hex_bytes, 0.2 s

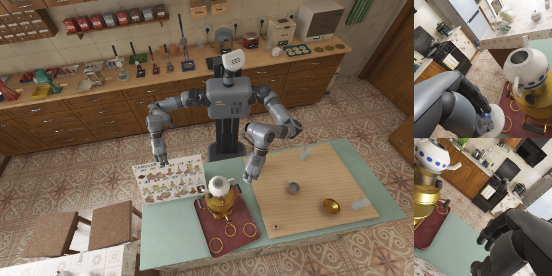R -301 894 534, 3 98 -18, 16 -18 -97, 28, tips 17 25 123, 26 69 125, 6 69 124, -13 40 66. L 133 833 395, 0 100 0, 39 0 92, 6, tips 17 -34 123, 24 -56 124, 6 -57 125, -14 -43 56. Base. Camera 1238, -6 80 60, 100 8 0

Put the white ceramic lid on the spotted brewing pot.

800800800800800800B63800800800800800800800800800800800800A3E6826DD7FD7F4912FFF800800800800800800800800800800800800800800800
